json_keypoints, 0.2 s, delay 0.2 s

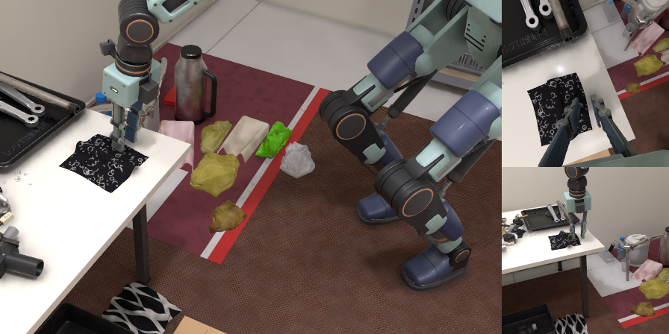R 703 -94 474, 11 -15 -98, -80 -61 0, 27. Camera 857 842 1205, -33 -69 -65, -93 36 8
{"arm": {"points": [690.2, -76.1, 592.2, 722.1, -79.6, 474.2, 684.8, -108.0, 474.3]}}

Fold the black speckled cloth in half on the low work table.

{"arm": {"points": [689.4, -76.4, 588.1, 715.1, -84.4, 470.0, 688.5, -104.6, 470.3]}}
